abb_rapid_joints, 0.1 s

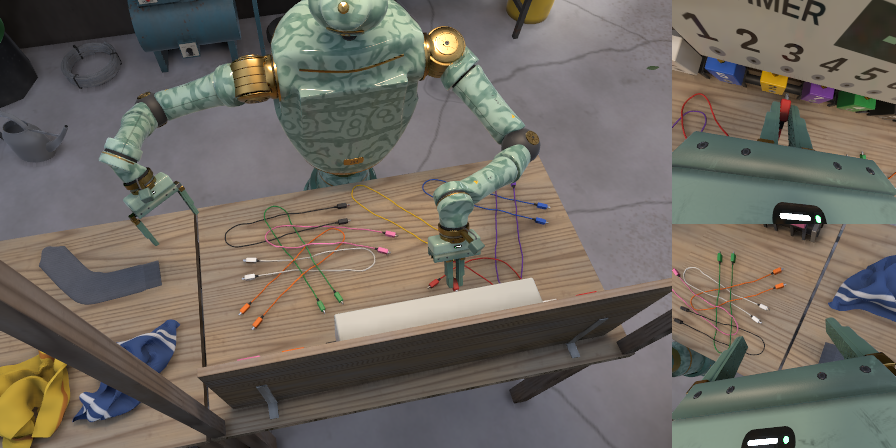R joints -28 60 60 117 130 -113 7, 340 -491 264, 42 30 -86, 58 -82 0, 110. L joints 72 33 -66 102 73 -104 93, 595 154 213, 58 0 -81, 1 -100 1, 13. Torso joints 346. Base. Camera 1003 -201 1320, -49 8 -87, 19 98 -1
T_ROB_R: MoveAbsJ [-28.4,60.5,60.4,116.5,130.4,-113.2,7.0], vmax, fine, tool0;
T_ROB_R: g_MoveTo 110.0;
T_ROB_L: MoveAbsJ [72.4,33.2,-65.9,101.7,73.5,-103.7,92.9], vmax, fine, tool0;
T_ROB_L: g_MoveTo 12.7;
Set_torso [346.0];
Set_base [0.0,0.0,0.0];

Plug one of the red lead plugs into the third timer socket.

T_ROB_L: MoveAbsJ [73.1,32.2,-65.2,97.5,73.0,-101.5,89.0], vmax, fine, tool0;
T_ROB_L: g_MoveTo 0.1;
